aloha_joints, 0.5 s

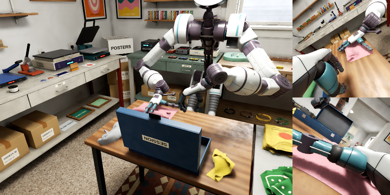R joints 23 48 -39 124 -21 -55 70, 590 -212 761, 44 0 -90, 90 -1 44, 119, tips 154 2 40, 37 176 122, 6 186 129. L joints 69 36 -46 105 77 -78 -30, 659 55 922, -1 0 -100, -17 99 0, 40, tips 22 -28 153, 30 -88 155, 6 -89 155. Torso joints 475. Base. Camera 1655 294 1456, -80 -42 -42, -45 89 -2
[1.199, 0.629, -0.802, 1.832, 1.338, -1.359, -0.519, 0.34, 0.022, -0.028, 0.153, 0.030, -0.088, 0.155, 0.006, -0.089, 0.155, 0.407, 0.846, -0.674, 2.169, -0.368, -0.956, 1.222, 1.00, 0.154, 0.002, 0.040, 0.037, 0.176, 0.122, 0.006, 0.186, 0.129, 0.475, 0.000, 0.000, 0.000]

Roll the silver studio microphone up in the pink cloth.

[1.199, 0.629, -0.802, 1.831, 1.338, -1.358, -0.519, 0.34, 0.022, -0.027, 0.153, 0.030, -0.088, 0.155, 0.006, -0.089, 0.155, 0.444, 0.818, -0.675, 2.122, -0.347, -0.945, 1.203, 1.00, 0.154, 0.001, 0.038, 0.037, 0.178, 0.118, 0.006, 0.187, 0.129, 0.475, 0.000, 0.000, 0.000]
